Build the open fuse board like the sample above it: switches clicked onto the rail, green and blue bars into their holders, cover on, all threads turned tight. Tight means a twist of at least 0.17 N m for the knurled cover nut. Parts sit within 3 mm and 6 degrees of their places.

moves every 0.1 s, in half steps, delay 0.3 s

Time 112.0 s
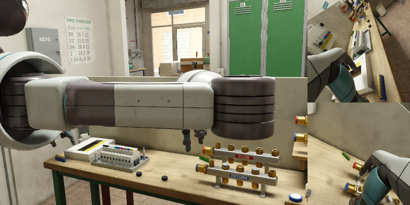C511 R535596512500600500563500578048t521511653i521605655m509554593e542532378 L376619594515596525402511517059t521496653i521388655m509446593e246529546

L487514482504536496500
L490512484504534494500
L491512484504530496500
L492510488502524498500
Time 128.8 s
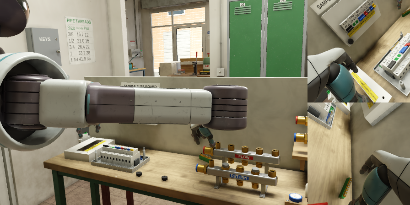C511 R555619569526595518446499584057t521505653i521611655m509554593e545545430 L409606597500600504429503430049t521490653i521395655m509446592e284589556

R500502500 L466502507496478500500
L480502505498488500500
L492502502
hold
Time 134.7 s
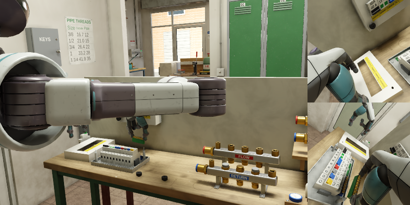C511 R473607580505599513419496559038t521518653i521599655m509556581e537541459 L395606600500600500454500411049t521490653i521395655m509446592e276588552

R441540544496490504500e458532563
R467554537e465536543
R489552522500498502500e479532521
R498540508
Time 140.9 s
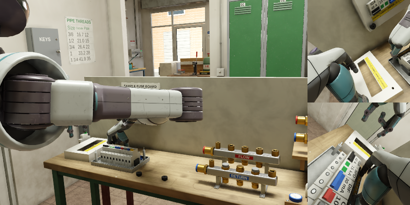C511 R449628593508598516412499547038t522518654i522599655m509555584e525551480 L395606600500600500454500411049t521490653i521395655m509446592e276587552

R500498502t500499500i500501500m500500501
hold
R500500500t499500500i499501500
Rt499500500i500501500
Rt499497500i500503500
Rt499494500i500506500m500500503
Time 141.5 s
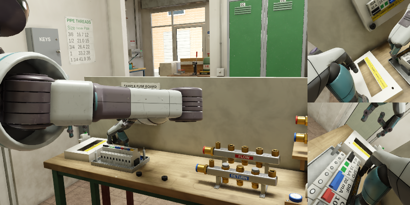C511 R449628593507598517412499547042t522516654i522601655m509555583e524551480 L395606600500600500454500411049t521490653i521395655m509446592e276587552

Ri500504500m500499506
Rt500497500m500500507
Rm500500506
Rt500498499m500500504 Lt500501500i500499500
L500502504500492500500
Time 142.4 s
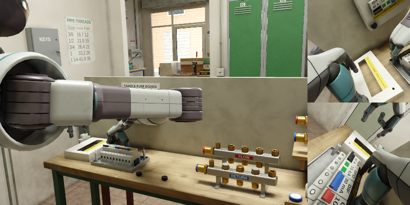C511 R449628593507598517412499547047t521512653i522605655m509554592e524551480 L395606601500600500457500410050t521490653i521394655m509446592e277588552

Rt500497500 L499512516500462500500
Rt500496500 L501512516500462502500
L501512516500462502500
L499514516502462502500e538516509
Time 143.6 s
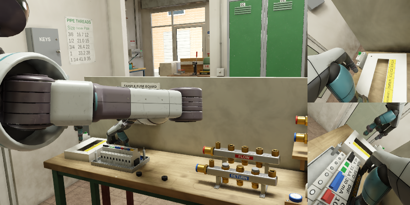C511 R449628593508598516412499547048t521512653i522605655m509554593e524551480 L395614610501600499534499406050t521491653i521394655m509446592e299599556

L499512516498462500500e512400550
L501510518498462500500e521414541
L501512516500462500500e525428533
L501510518500462500500e529436527
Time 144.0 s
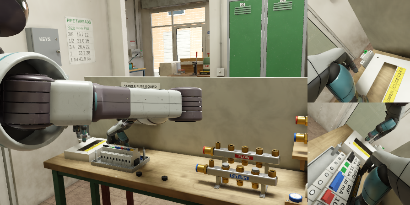C511 R449628593508598516412499547048t521511653i522605655m509554593e524551480 L395617613500600500555500417050t521491653i521394655m509446592e298579568

Rt500495500 L499512516500462500500e531446523
L501510516498464500500e531456519
L500510514498468500500e530466515
L500506512500474500500e524476509
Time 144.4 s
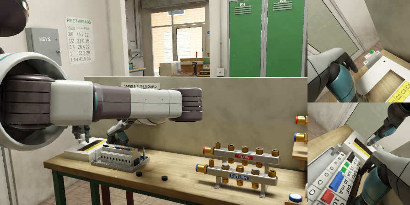C511 R449628593508598516412499547048t521511653i522605655m509554593e524551480 L394620618500600501579500438050t521491653i521394655m509446592e304563575

L502506508500482500500e516484505
L502502504500490500500e510492504
hold
hold
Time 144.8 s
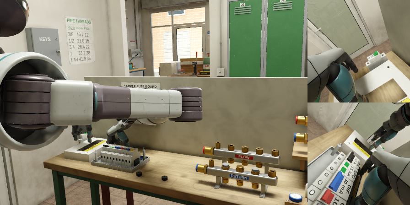C511 R449628593508598516412499547048t521511653i522605655m509554593e524551480 L394622620500600500590500457050t521491653i521394655m509446592e310555578

L500500500
L500502500
L500514498e500494502
L500526496e502484504
L502532496500502500500e504478504
Rt500495499 L502528498e506476504
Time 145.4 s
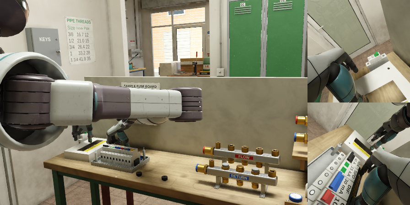C511 R449628593508598516412499547048t521511653i522605655m509554593e524551480 L394622621500600500591500460050t521491653i521394655m509446592e311554579

L500520498e504484504
L500508500
hold
hold
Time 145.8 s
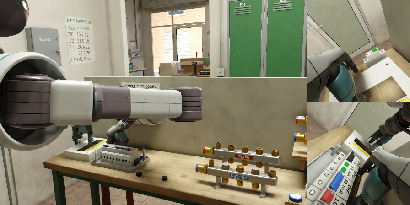C511 R449628593508598516412499547048t521511653i522605655m509554593e524551480 L394627620500600501591500459050t521491653i521394655m509446592e312550579

Lt500497500i500502500
Rt500495500 Lt500494500i500506500
Lt500491500i500509500
Lt500489500i500511500
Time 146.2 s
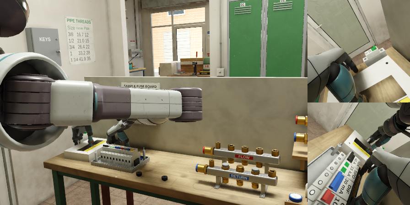C511 R449628593508598516412499547048t521511653i522605655m509554593e524551480 L394629620500600500591500459050t521491653i521394655m509446592e313549580

Lt500490500i501511500
Lt500491500i500505500
Rt500495501 Lt500501500i500502500
Lt501498499i501505499m500500499
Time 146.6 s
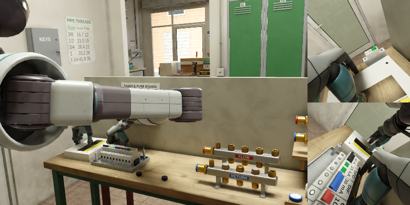C511 R449628593507598516412499547048t521511653i522605655m509554593e524551480 L394629620500600500591500459038t521482653i521402655m509446592e313549580

Lt501494499i501510499m500501496
Lt501491499
Lt500489499i501511499m500500496
Lt500488498i501511498m500500496
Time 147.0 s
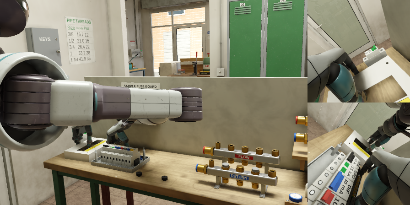C511 R449628593507598516412499547048t521511654i522605655m509554593e524551480 L394629620500600500591500459033t521480653i522406655m509446592e313549580

Rt501495499 Lm500500496
Lm500500496
hold
Lt501489499m500500496
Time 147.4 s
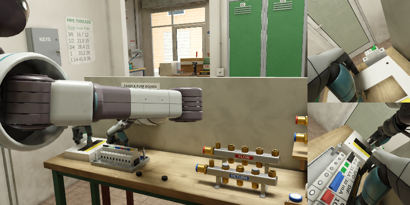C511 R449628593508598516412499547048t521511654i522605655m509554593e524551480 L394629620500600500591500459032t521479653i522408655m509446586e313549580

hold
hold
L500482498500504500500t501488499m500499498
L500464498500512500500e488466502
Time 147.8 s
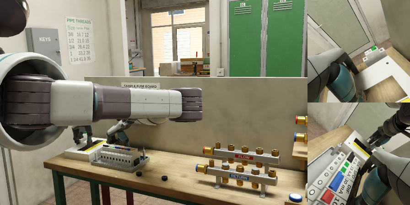C511 R449628593508598516412499547048t522511653i522605655m509554593e524551480 L394629620500600500591500459032t521479653i522408654m509446583e313550580

L500458498500520500500e484446503
Rt500495500 L498464498498528498500m500499499e476452499
L498472496498532498500e468468495
L496480496500534500500e468480495
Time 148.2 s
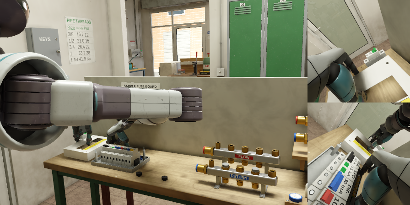C511 R449628593508598516412499547048t522511653i522605655m509554593e524551480 L394625620500600501589500454032t522479653i522408654m509445580e312547580

L496486498500536500500e466484493
Rt500494500 L498490498500536498500e464486491
L498492498500536498500e462486489
L498496496500536500500
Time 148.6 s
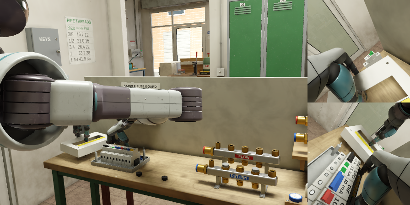C511 R449628593507598516412499547048t521511653i522605655m509554593e524551480 L393620619500600500575500434033t522479653i522408654m509445579e306539579

L496496496500536500500
L498498496500536498500e456504485
Rt501495499 L496500498500536498500
L496502498500536498500
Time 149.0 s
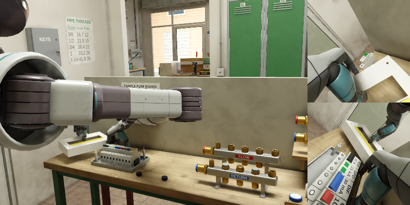C511 R449628593507598517412499547049t522511653i522605655m509554593e524551480 L393619619500600500555500416033t522479653i522408654m509445579e299536578

L498502498500536498500
L498504496500536498500
Rt501494500 L498508496500536500500
L496508498500536500500
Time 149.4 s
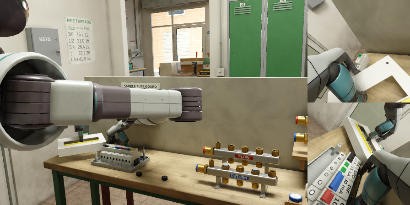C511 R449628593508598516412499547048t522511653i522605655m509554593e524551480 L392619618500600500530500405033t522479653i522408654m509445579e290537575

L496510498498536498500e465494483
L496512498498536498500
L498514498500534498500
L498518496500528498500
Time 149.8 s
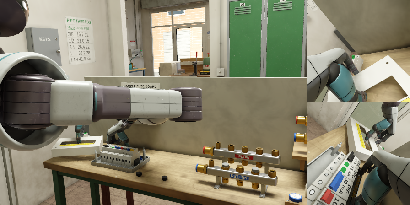C511 R449628593507598517412499547049t522511653i522605655m509554593e524551480 L392621618500600500504500400033t522479653i522408654m509445579e283537571

L498520498500522498500
Rt502495501 L500518500498516500500
L500512500498508500500
hold
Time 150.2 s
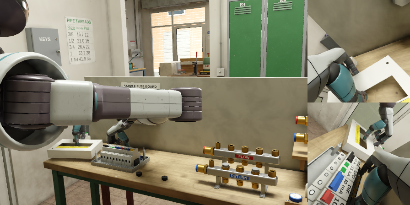C511 R449628593507598517412499547049t522511653i522605655m509554593e524551480 L391624617501600500481500402033t522479653i522408654m509445579e276537568

L500500498
hold
hold
Rt502494499 L500504500
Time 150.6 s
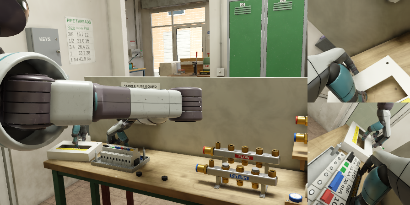C511 R449628593508598517412499547048t522511654i522605655m509554593e524551480 L391627617501600499475500403033t522479653i522408654m509445579e275538568

L500508502496500502500
L502512502
L502510504496500502500
hold
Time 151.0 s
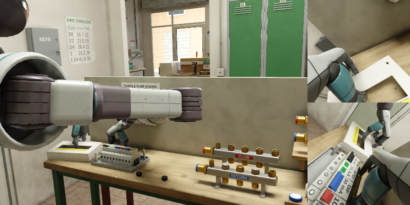C511 R449628593508598517412499547048t522511654i522605655m509554593e524551480 L391627617500600499476499403033t522479653i522408654m509445579e275538567

hold
hold
Lt500491499i501508499
Lt500497500i500503500
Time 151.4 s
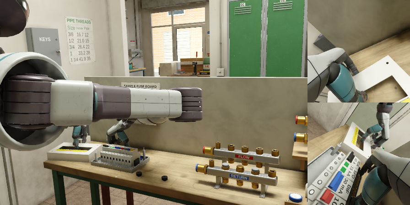C511 R449628593508598517412499547048t522511653i522605655m509554593e524551480 L391629618499600497476497403033t522479653i522408654m509445579e276539568

Lt500501500i500499500
hold
Lt500501500i500499500
Lt500501500
Lt500503500i500497500
Lt500506500i500492500m500501504
Lt500508500i500490500m500501508
Lt500507500i500491500m500502509
Lm500500508
Lm500500506
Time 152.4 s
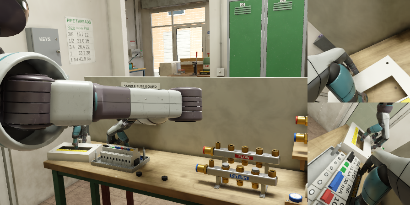C511 R449628593508598517412499547049t522511653i522605655m509554593e524551480 L391629618499600497476497403042t521485654i521401655m509445581e276539568

Rt501494500 Lm500499504
hold
Lm500500501
Lm500500501
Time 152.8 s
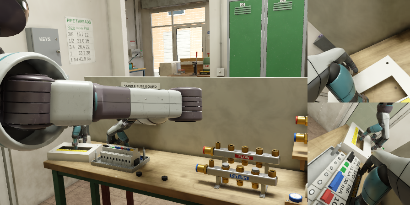C511 R449628593508598517412499547049t522511653i522605655m509554593e524551480 L391629618499600497476497403050t521491654i521394655m509446591e276539568

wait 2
R504482498t502492500i500501500 L500482500e498488500
R504458498 L496464498e490480496
R502436498 L476450495500498494500e463480479
R498428498500504500500t499497500 L450454492500498490500e435486460
R486432502496516502500t498504500 L420468491497500484500e410490439
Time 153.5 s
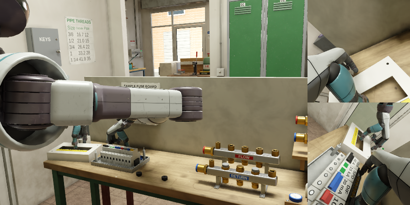C511 R449627593507598516412499547049t523511653i522605655m509554593e525551480 L391628618499600497476497403051t521491654i521394655m509446593e276538568

R476442505492526504500t498505500 L402484489497500480500
R472462507490532506500e493460516 L394498489495500480500
R474476507490536506500t499503500 L398506489495500480500
R478484505490536508500 L410514491497498480500
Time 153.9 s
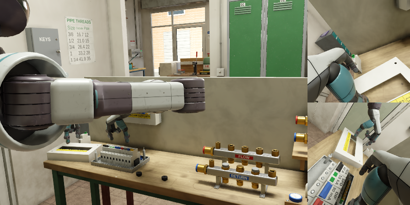C511 R448612593507599514416499554054t523506653i522606655m509554593e526543480 L379618616508600496476498403051t521491654i521394655m509446593e264534561

R478490505490536508500 L424522490497498484500
R478496505492536508500 L448524492498500490500
R476498505494534508500e490486512 L468524497498500494500
R476500507494534510500e492490510 L486518500
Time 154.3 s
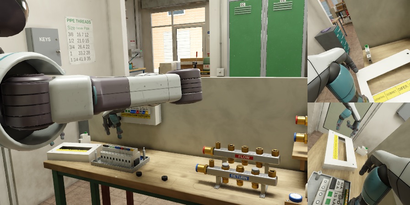C511 R443607594505600506430499571051t522509653i522606655m509554593e524536483 L361619614520598494477499403051t521491654i521394655m509446593e243535542

R478500507494536510500e492496510
R478508503494536510500e492506510 L502502500500500500500
R476506503496536512500e492510508
R476508503496536512500e492514508
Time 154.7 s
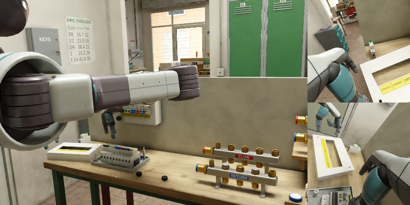C511 R437606595498600500453499588050t521509653i522606655m509554593e523533485 L353624613526596493477499403051t521491654i521394655m509446593e238535535

R478512503498536512500e492518510
R476518503498536512500
R476518503498536512500
R476518503500536512500 L500498500
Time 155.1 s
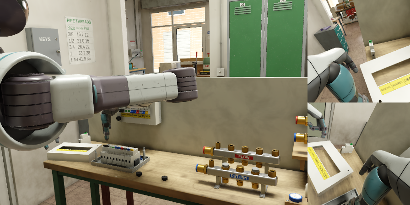C511 R433607595490599498475500597050t521509653i522606655m509554593e521535488 L353624613526596493477500403051t521491654i521394655m509446593e238535535

R476528501500536510500
R478538501500532510500
R480540501502528510500e486542506
R488542500502520506500
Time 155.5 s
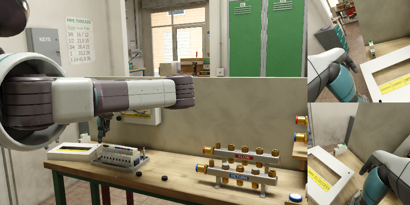C511 R427612596480598501505500600050t521509653i522606655m509554593e519542490 L353624613526596493477499403051t521491654i521394655m509446593e238536535

R492538500502512504500
R496526500500506502500
hold
hold
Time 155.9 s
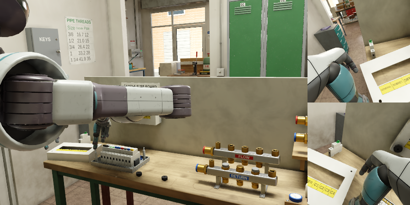C511 R423620597475597506523500597050t521509653i522606655m509554593e516551491 L353624613526596493477500403051t521491654i521394655m509446593e238536535

hold
R498516498 L500516500
R498532498 L502530502
R496540498e494520502 L504540500
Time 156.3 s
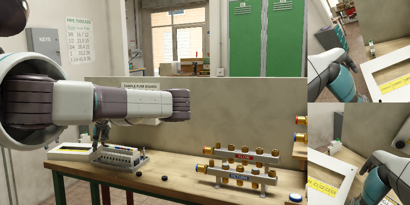C511 R423622597474596506524500597050t521509653i522606655m509554593e516553491 L353624613526596493477500403051t521491654i521394655m509446593e238536535

R494532502e494514502 L506534502
R490522502 L508522498
R486512500 L512510496
R484504501 L516504495
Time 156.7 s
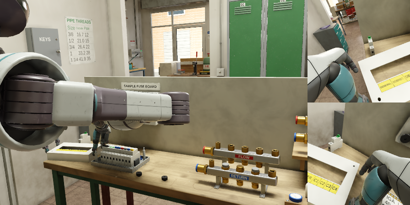C511 R422628596474596506524500597050t521509653i522606655m509554593e515556491 L354629613526596493477499403051t521491654i521394655m509446593e239537537

R484500503 L516500497
R488500504 L512500498
Rt503499500
L508500498500502498500t505500500
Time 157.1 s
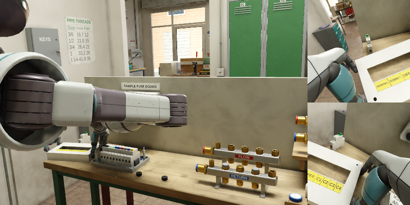C511 R420631597474596506524500597050t520510653i521606655m509554593e513559492 L356632613526596493477499403051t520491653i521394655m509446593e241537539

Rt505499500i502500500 Lt506500500i502499500
hold
R492498498t506499500i503500500 L508498496t507500500
R492480494t507499500 L506480492t508501500i503500501
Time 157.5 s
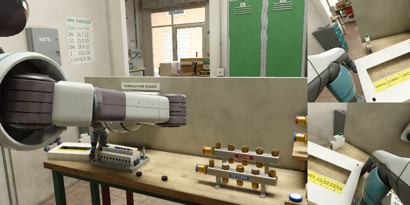C511 R419631597474596506525500597050t518510653i520607655m509554593e512559493 L357632613525596493477499403051t518491653i520394654m509446593e241538539

R492458490e508476500 L508458488
R497432478502500500500t507499501e518460493 L515434478500502500500t508501501i503500501
R507422464500502502500e527456481 L525424465500504500500t508501501
R525424455500504502500t508499501i503500501e537458467 L543424461500506500500t509501500
R539432453500506502500e543460457 L561432462498508498500t509501500i503500500
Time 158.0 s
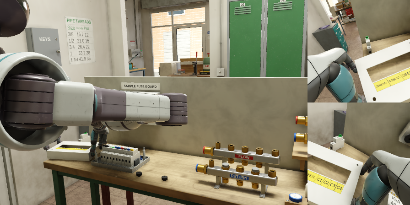C511 R419629597474597506525501597050t519509653i521607654m509554593e513557493 L356630612525596493476499403051t519490653i521393654m509446593e240537538

R553444452500506500500t509499500i503501500e546466449 L575444464498510498500t506499500i502500500
R561452454500506500500e548470440 L583452467498510500500t503495501i501504500m500500499
R567460456500506502500e546474435 L589460467498510500500t503492500i501507500m500501496
R571464458500508502500e544476431 L593464469500510498500t503495500i501506500e552488558
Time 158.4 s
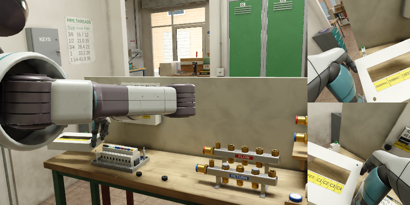C511 R425612588475596508528500596051t519509653i521606655m509554593e521548486 L363614605525596493474500404051t520491653i521393655m509446593e239535537

R573472458500508500500t508500501e542480429 L597474469500510498500t504497500i502505500m500500496e560488560
R575480458500508500500e538484427 L599478471500510500500t504499500i502503500m500500496e566492564
R577486460500508502500i501502501e536488425 L599484473498510500500t504500501e572494564
R579492461498508502500e534492425 L601492475498512498500i501502501m500499499e578496560
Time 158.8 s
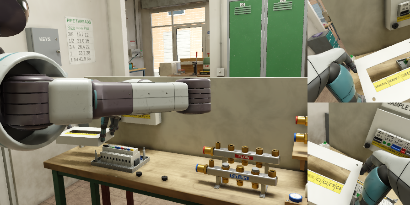C511 R440604578475596509534500594051t521509653i522606654m509554593e531542471 L379605599525597491468499405047t518488653i520394654m509446590e247533546

R579498461498508500500e528494425 L601498475500512498500t504501501m500499501e580500560
R579502463500510500500t505500500i501500500e526496425 L601502475500512498500e586502555
R577514464500510502500t502508500i501491500m500500498e522502425 L599514475500510498500i502502500m500500502e586506553
R571528468500508502500t501516499i501484499m500499496e516508431 L593526477500510498500t505500500i502503500e584512547
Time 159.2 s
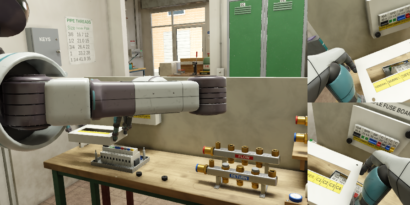C511 R458601569475596510539500592051t521509654i522607655m509554593e539540455 L398602594524597489462499407048t517488653i520393654m509446586e261532559

R555546476500506500500t502521499i502480499e510516450 L575544482500508498500t505498500i502504500m500501500e569522536
R536560485500504500500t502513499i502488499m500500496e505524470 L554560488500506498500t505498500i502503500m500500498e553530524
R512560494t502501500i501497500m500500496e500526488 L530560493500504498500t505498500i501501500
R496544500t501493500i500504500m500500496 L514544498m500500499
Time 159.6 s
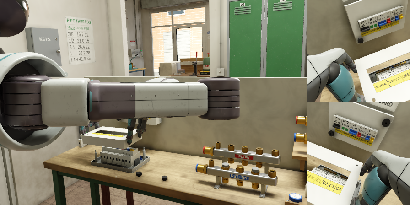C511 R473603562476596512545500589048t520510654i521604655m509554592e544540438 L415604590523596488457499410049t517489653i520394655m509445588e278533569

R490524500t501491500i500505500m500500496 L506524496t506499500m500500501
Rt502491500i501505500m500500496 Li501500501m500500502
Rt502493500i501504500m500501497 Lm500500502
Rt502494501i501504500m500501500 Lm500500502
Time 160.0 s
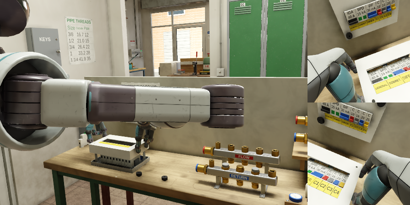C511 R481615559476596512548500588031t520523653i521596655m509554586e544544434 L424616589523596487454499411049t516490653i520395654m509446586e285538572

R492502502t502495501m500501502 L506502496t505500501
R494510506500496500500t502495501m500500504 L506510496498500500500i502500500
R496520508i501502500m500500504 L506520496498498500500m500500501
R496524506500496502500i501502500m500500504 L506524496
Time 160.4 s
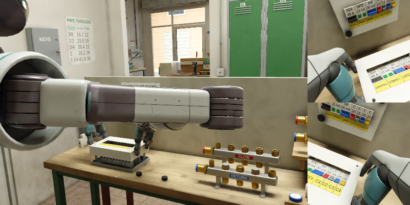C511 R481616559476596512548501588042t519516653i520602654m509554582e544545434 L424618589523596487454499411049t517489652i520395655m509446588e285539572

R494522504m500500503 L506522496
R492516502 L506518496
R492516502i501502501m500500502 L504518496
R492514502
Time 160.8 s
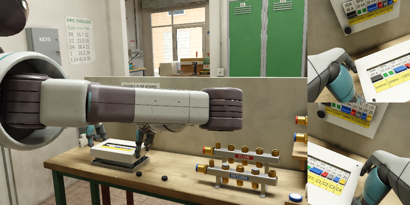C511 R481620560476596511547501588045t518513653i520603654m509554587e544547435 L424622589523596487455499411049t517489653i520394655m509446590e286541573

L506508498
Rt504499500
hold
hold
